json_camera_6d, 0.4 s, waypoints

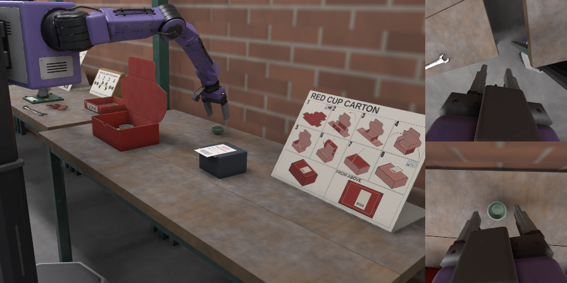R 22 -113 1721, 21 79 57, 80 20 -57, 75. L -750 -220 1832, 8 91 40, 22 37 -90, 40. Base. Camera 509, 2 -95 -31
{"right": {"position": [0.022, -0.113, 1.721], "rotation": [0.564, -0.574, 0.593, 0.799, 0.198, -0.568], "gripper": 0.075}, "left": {"position": [-0.750, -0.220, 1.832], "rotation": [0.972, -0.158, 0.173, 0.221, 0.375, -0.900], "gripper": 0.040}, "base": [0.000, 0.000, 0.000]}

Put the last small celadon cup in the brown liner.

{"right": {"position": [0.018, -0.057, 1.741], "rotation": [0.682, -0.505, 0.530, 0.697, 0.228, -0.680], "gripper": 0.075}, "left": {"position": [-0.750, -0.220, 1.832], "rotation": [0.972, -0.158, 0.173, 0.221, 0.375, -0.900], "gripper": 0.040}, "base": [0.000, 0.000, 0.000]}
